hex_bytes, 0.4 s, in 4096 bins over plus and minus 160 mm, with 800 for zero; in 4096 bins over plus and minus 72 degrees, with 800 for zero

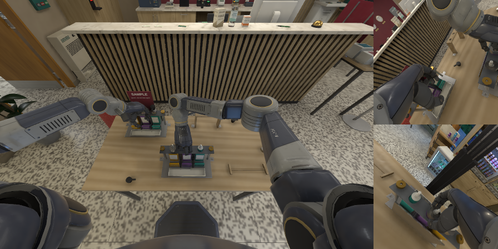R 1 567 296, 0 100 0, 18 0 -98, 37, tips 15 21 125, 23 73 126, 6 73 126, -10 41 66, -22 39 59. L -218 476 388, 0 100 0, -57 0 -82, 41, tips 15 -19 124, 24 -75 126, 6 -75 126, -10 -40 66, -21 -39 59. Base. Head 0 52. Camera 720, 0 79 61, 100 0 0

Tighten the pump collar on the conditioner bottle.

7FC8048098028038F7D7F8078837E57FD7B67F17FE7BA7EC8007FF7F48057FF7F37FC80280180080080092F800800800800800800800800800800800800800800800800800800800800
